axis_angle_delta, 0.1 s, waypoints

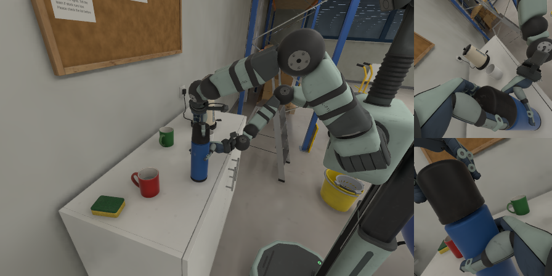R 566 222 128, 16 95 -26, 99 -16 1, 69, tips 14 -2 105, 18 81 106, 3 76 106, -10 79 103. L 564 215 248, 0 0 -100, -60 80 0, 68, tips 22 1 105, 14 -83 106, 1 -76 105, -11 -78 102. Camera 174 779 589, 47 -74 -49, -83 -56 5

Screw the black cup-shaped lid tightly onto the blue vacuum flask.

right position: -0.1 0.1 -0.2; rotation: 0.19 0.40 0.90 2.1; gripper: 5.4; thumb: -0.3 3.7 -0.1; index: -0.1 -1.5 0.2; middle: 0.0 -1.6 -0.2; ring: 0.0 -1.1 0.1
left position: -0.2 0.0 -0.3; rotation: -0.59 0.62 -0.52 0.9; gripper: 5.4; thumb: -0.5 -1.1 0.2; index: 0.1 0.6 0.2; middle: 0.1 0.3 0.0; ring: 0.0 0.0 0.0
